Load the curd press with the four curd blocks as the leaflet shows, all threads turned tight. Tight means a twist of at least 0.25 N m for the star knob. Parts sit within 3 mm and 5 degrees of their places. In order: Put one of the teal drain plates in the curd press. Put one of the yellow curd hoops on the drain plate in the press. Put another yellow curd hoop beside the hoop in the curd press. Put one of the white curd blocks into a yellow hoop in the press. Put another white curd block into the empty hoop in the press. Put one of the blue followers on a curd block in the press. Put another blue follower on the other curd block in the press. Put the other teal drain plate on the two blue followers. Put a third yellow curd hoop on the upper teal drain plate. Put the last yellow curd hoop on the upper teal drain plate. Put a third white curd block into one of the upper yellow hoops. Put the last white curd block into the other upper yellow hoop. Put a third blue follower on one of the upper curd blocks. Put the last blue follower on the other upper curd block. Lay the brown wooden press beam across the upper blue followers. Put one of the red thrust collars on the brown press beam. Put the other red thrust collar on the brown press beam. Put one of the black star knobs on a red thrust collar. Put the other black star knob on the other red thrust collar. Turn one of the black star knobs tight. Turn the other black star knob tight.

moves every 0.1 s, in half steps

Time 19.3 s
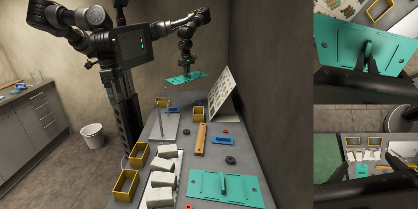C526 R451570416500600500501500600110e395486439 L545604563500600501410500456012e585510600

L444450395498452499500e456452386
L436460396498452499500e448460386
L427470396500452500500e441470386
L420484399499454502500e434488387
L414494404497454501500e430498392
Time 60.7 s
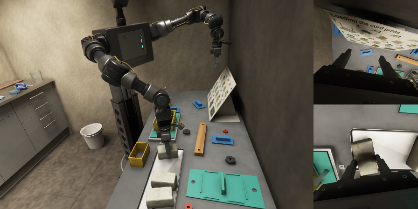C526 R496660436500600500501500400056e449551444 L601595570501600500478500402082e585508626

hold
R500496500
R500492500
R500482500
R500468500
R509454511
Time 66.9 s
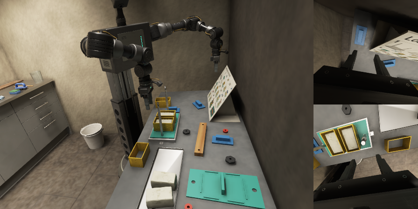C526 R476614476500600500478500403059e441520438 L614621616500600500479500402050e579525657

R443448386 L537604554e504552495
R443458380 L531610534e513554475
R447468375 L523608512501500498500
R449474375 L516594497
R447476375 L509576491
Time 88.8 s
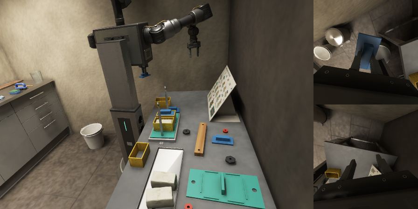C526 R578596662500600500598500521059e588507606 L456633700500600500563500423025e402537709

B470500499
B462500500
R497498495 B456500500
B451500500
B445500500
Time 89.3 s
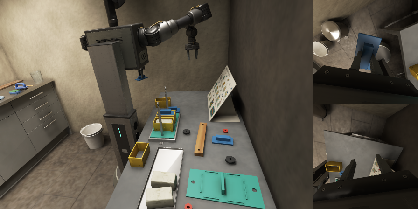C526 R571595640500600500598500521059e581507585 L448633678500600500563500423025e395537689

B441500500
B436500500
B433500500
B430500500
B428500499
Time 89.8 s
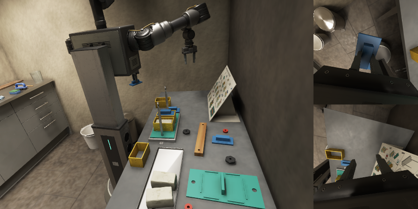C526 R558595607500600500598500521059e569507553 L436633645500600500563500423025e384537657

B426500499
B427500500
B428500500
B428500500
B430500500
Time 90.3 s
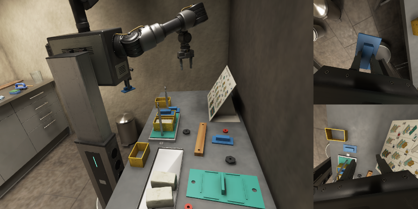C526 R545595570500600500598500521059e556507516 L423633608500600500563500422025e371537620

B433500500
B437500499
L501500503 B441500499
B447500500
B452500500
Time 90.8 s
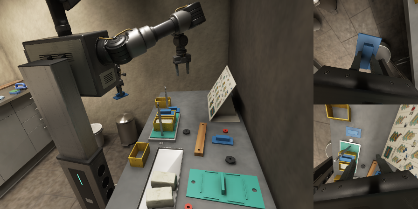C526 R534595539500600500598500521059e545507485 L412632578500600500563500422025e360537589

B458500500
B464500500
B472500500
B479500500
B486500500
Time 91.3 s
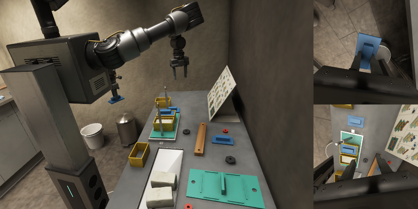C526 R529595524500600500598500521059e539507468 L407632563500600500563500422025e354537573

B493500500
B499500496
B500500487
B500500476
R501500496500502500500 B500500465
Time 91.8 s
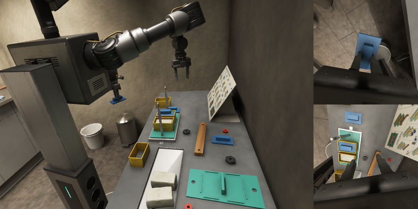C526 R532595517500600500599500516059e539507461 L412633562500600500559500420025e357537572

R503498492 L502496494 B500500455
L504498495 B500500446
R501500496 L503498497500502500500 B500500439
B500500433
B500500427
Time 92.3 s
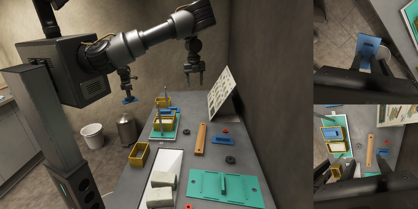C526 R546595482500600500600500493059e540507429 L439633552500600500539500408025e385537575

B500500423
L501498498 B500500420
R501500498 B500500418
R501500498 B500500419
B500500421
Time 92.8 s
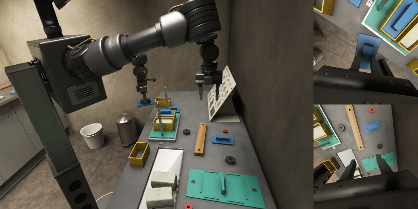C526 R551595433500600500593500464059e530507384 L469633531500600500511500401025e424537569

B500500425
B500500430
R497498501 B500500436
B500500444
B500500453
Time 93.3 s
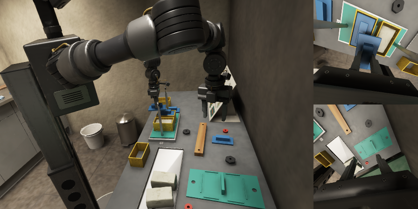C526 R544595393500600500582500443059e511507350 L488633508500600500487500401025e455537555

R499498504 L499500504 B500500462
B500500472
R501498504 L497500503 B500500483
R500500506 L497500503
hold
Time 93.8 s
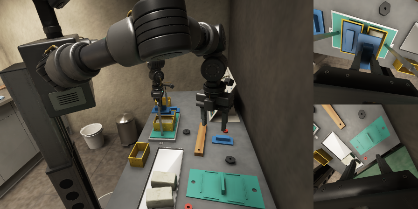C526 R540595382500600500578500437059e502507339 L492633501500600500480500402025e465537548

hold
L499498502
hold
hold
hold
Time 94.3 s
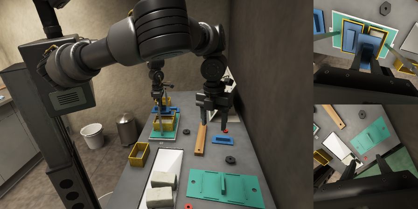C526 R540595383500600500578500437059e502507339 L492633501500600500480500402025e464537548

R500498500
hold
hold
hold
L500500494
L501502490
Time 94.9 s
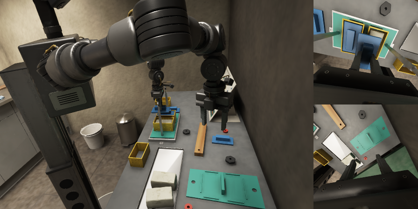C526 R540595383500600500578500437059e502507339 L492633501500600500480500402025e464537548

L504508482500502500500
L508512477
L507512473500502500500
L507510473500504500500
L505508478
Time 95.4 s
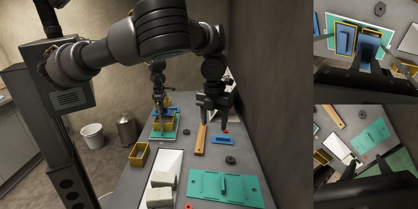C526 R540595383500600500578500437059e502507339 L494635495500600500478500403025e467540542

L503506486
hold
hold
hold
hold
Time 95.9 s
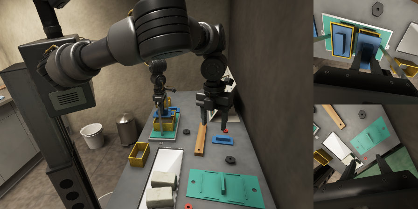C526 R540595383500600500578500437059e502507339 L494636493500600500477500403025e467540541

hold
L500504500
L500510500
L501522498
L501532498
L500538500
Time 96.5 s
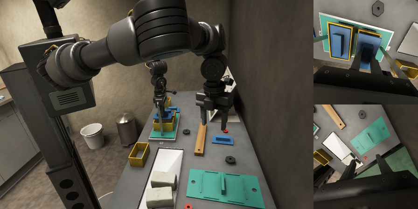C526 R540595383500600500578500437059e502507339 L494641493500600500477500403025e467543539

L500540500
L502532501
L500522500
L500512500
L498508499
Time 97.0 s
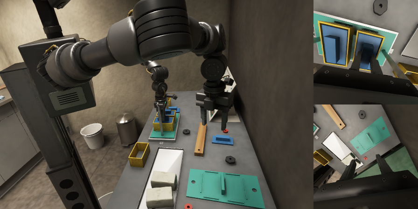C526 R540595383500600500578500437059e502507339 L494648493500600500477500403025e467549538

hold
hold
hold
R500500500500500500497 L500500500500500500521
hold
R500500500500500500497
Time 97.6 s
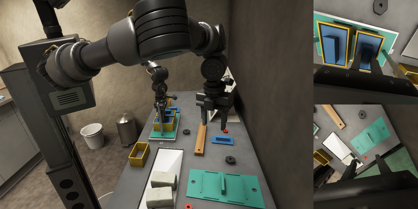C526 R540595383500600500578500437056e502507339 L494649493500600500477500403026e467549538

hold
R499500502500500500497
hold
R498498499500500500497
R498498499
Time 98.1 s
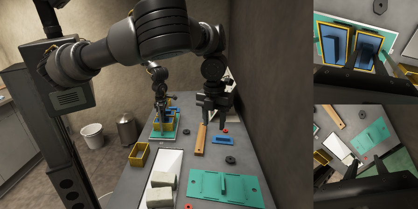C526 R540595383500600500578500437047e502507339 L494649493500600500477500403046e467549538

R500502500 L500496500
R504510501 L500492500
R509526499 L499482502
R511548497 L499470502
R516576497500494500500 L497458514
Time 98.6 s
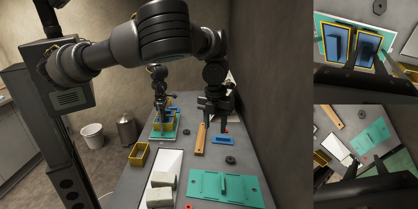C526 R542600382500600500578500437047e504510340 L494645493500600500477500403046e467547539

R522602499500484500500 L491450539
R524620497500472500500 L484448568
R523630499501464498500e522580528 L481444589
R523630501501460498500e520582534 L477442600
R518628502501462498500 L473440607
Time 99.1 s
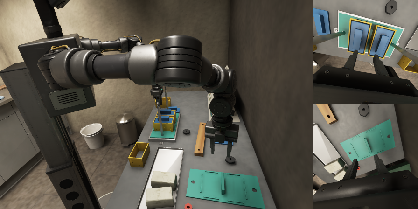C526 R548631382499600500591500458047e510527348 L490631511500600500477500403046e460536556

R516612503501472498500 L470440610e442444590
R511588504501484498500 L469440612
R509564505e504554525 L466442613
R505538504e499538510 L463448612
R502516501e497522501 L463448612e419456566
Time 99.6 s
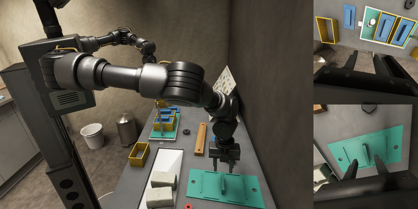C526 R551652383500600500596500471047e512542356 L482616539500600500477500403046e442523578

L462448614e420446558
R500500500 L464448614e418448551
L466448615e415460547
R500500500 L468452608e424474538
L470456602e433480530
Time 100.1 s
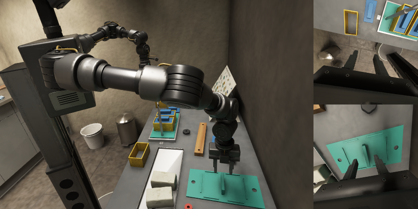C526 R551653383500600500596500471047e512543356 L473603569500600499477500403046e420512592

L475462587e446486522
L479470569e460486514
L485478546
L491488527
L496494511
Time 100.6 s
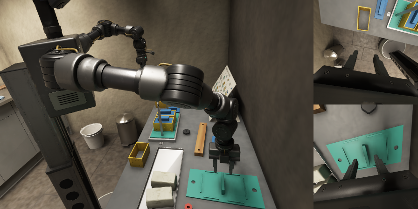C526 R551653383500600500596500471047e512543356 L468596584500600499477500403046e411509595

L498498506
hold
hold
hold
R497508495500498500500
R497518491
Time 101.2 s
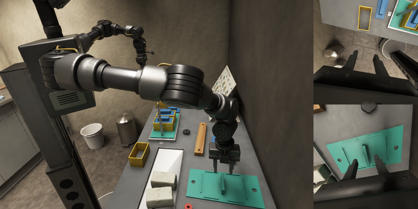C526 R551653383500600500596500472047e512544356 L467596585500600500477500403046e410509595

R494536485
R496552486
R497556491
R499550496
R499534497
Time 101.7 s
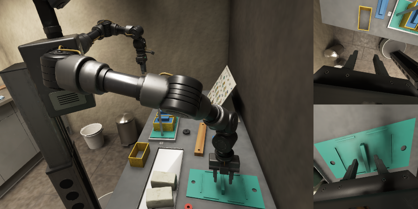C526 R550665380500600500596500472047e511552358 L467596585500600500477500403046e410509595

R500518500
R499506502
hold
hold
hold
R501500498500500500460
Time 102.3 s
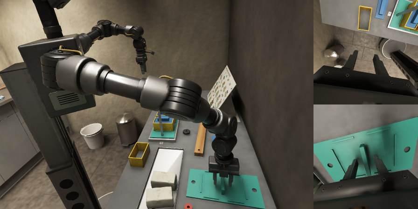C526 R550668380500600500596500472047e510554359 L467596585500600500477500403046e410509595

R501500498500500500460
R500500500500500500460
R500500500500500500472
hold
hold
R500496500
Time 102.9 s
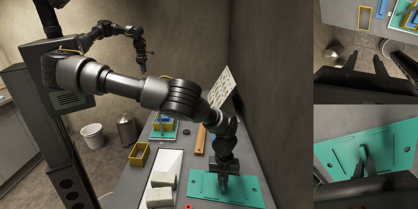C526 R550668380500600500596500472011e510554359 L467596585500600500477500403046e410509595

R500490500
R499476502
R499456504500504500500
R495434515500510500500
R486418535500518500500
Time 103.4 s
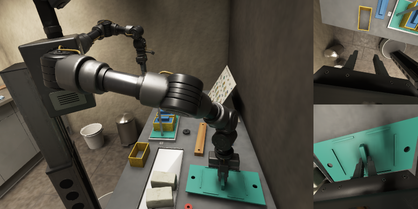C526 R549660381500600500595500469011e511548356 L468596585500600500477500403046e410509595

R480412561500526500500
R473412582500532500500
R467420599499536502500
R464426608499540502500
R463432612500544500500
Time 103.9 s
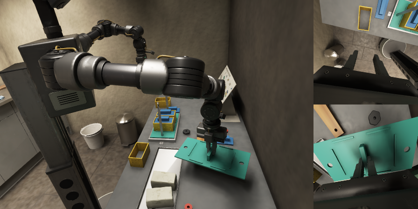C526 R542639402500600499582500442011e513538359 L467596585500600500477500403046e410509595

R462436614500544500500e516472560
R460440613502546501500e518472571
R460440613502548501500
R462438614500550500500e513458589 Le500502500
R465436613500548500500e507440599 Le500500500
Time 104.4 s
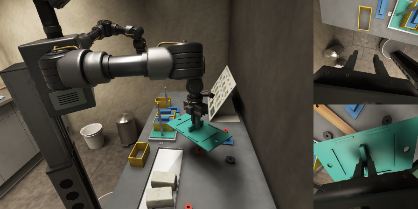C526 R532623431500600500550500414011e517530378 L467596585500600500477500403046e410509595

R462436614500548500500e501432606
R461436609500548500500e493442603
R461434611502546501500e485438602
R459436609502544501500e479450601
R458438608500542500500e471450600
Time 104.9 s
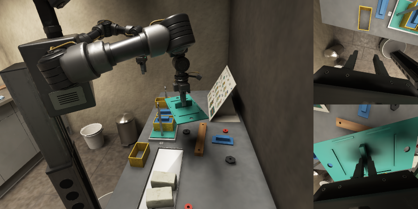C526 R522607460500600500511500401011e515515404 L467596585500600500477500403046e410509595

R453442609500540500500e465454600
R443454607500536500500e458462600
R432470608500532500500e454474601
R430490603500524500500e451490597
R434504598502514501500
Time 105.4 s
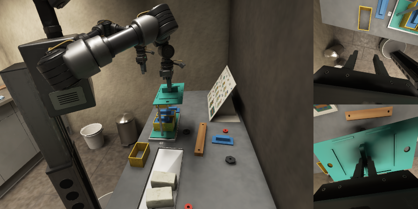C526 R507598488500600499480499402011e504507431 L467596585500600500477500403046e410509595

R445512583
R458510568
R472506546
R483502526
R492500512
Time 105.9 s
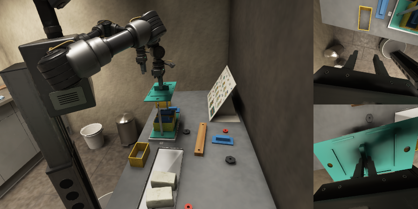C526 R497600504500600500478500403011e494511445 L467596585500600500477500403046e410509595

hold
hold
hold
hold
hold
R500502500
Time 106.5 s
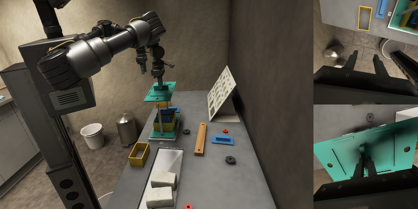C526 R497600504500600500478500402011e494511446 L467596585500600500477500403046e410509595

R501508498
R501516498
R501522498
R498524499
R498522499
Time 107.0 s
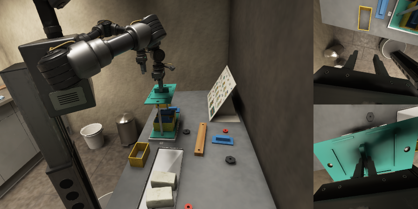C526 R497605504500600500478500402011e494514446 L467596585500600500477500403046e410509595

R498514499
R500508500
hold
hold
hold
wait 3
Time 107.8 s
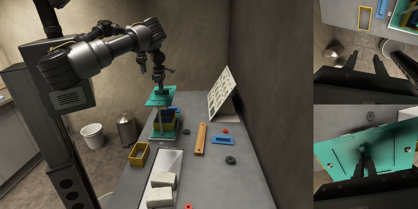C526 R497607504500600500478500402011e494516447 L467596585500600500477500403046e410509595

R499502497
R499508497
R499518497
R499526497
R499536497
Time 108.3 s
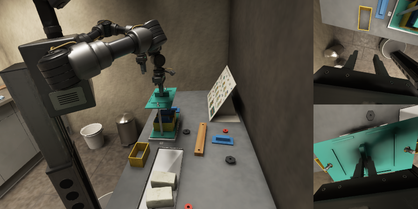C526 R496612504500600500478500402011e495519447 L467596585500600500477500403046e410509595

R501542498
R500550500
R498558499
R498562499
R500564500
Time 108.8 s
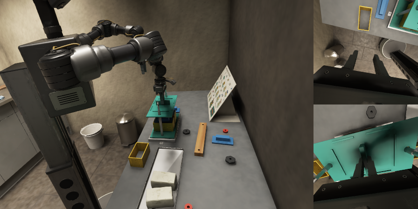C526 R496627504499600500478500402011e494529448 L467596585500600500477500403046e410509595

R501562498
R501558498
R500542500501500498500
R498528499
R499514497
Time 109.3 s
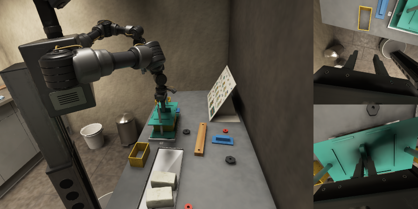C526 R497639504500600500478500402011e492539450 L467596585500600500477500403046e410509595

R500506500
R500502500
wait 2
R500500500500500500540
R500500500500500500540
R500500500500500500540
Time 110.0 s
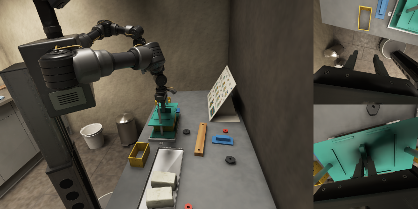C526 R497640504500600500478500402015e491540450 L467596585500600500477500403046e410509595

R500500500500500500540
R501500498500500500540
R499500497500500500540
R498500499500500500533
R500500500
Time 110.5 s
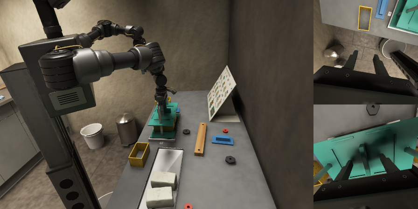C526 R496640504500600500478500402087e491540450 L467596585500600500477500403046e410509595

hold
hold
R500496500
R500490500
R500478500
R501464498
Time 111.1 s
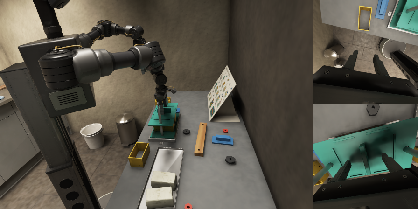C526 R496638504500600500478500402092e492539450 L467596585500600500477500403046e410509595

R485458489500494500500
R457462471500482500500
R429472455500464500500
R408484440500448500500
R398498428499436502500
